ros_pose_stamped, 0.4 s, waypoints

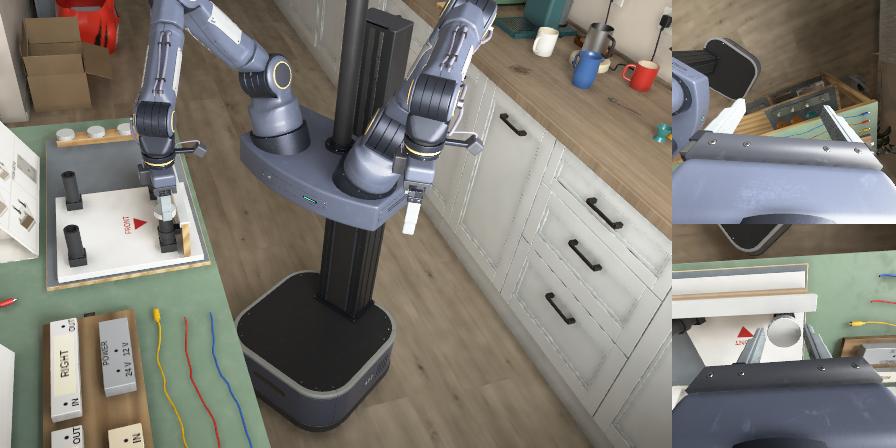R 495 -110 990, -1 0 -100, 52 86 0, 55. L 356 417 1196, 0 0 -100, 87 50 0, 110. Base. Camera 1200 806 1879, -65 -42 -63, -60 79 9
right_pose: {position: {x: 0.4953, y: -0.1104, z: 0.9900}, orientation: {x: -0.269, y: -0.963, z: 0.001, w: 0.002}}
right_gripper: {position: 0.0550}
left_pose: {position: {x: 0.3555, y: 0.4170, z: 1.1958}, orientation: {x: 0.501, y: 0.866, z: -0.002, w: 0.002}}
left_gripper: {position: 0.1100}
base: {forward: 0.0000, left: 0.0000, turn_left: 0.000}

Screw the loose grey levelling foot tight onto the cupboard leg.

right_pose: {position: {x: 0.4953, y: -0.1104, z: 0.9895}, orientation: {x: -0.210, y: -0.978, z: 0.003, w: 0.003}}
right_gripper: {position: 0.0419}
left_pose: {position: {x: 0.3556, y: 0.4169, z: 1.1958}, orientation: {x: 0.501, y: 0.866, z: -0.001, w: 0.001}}
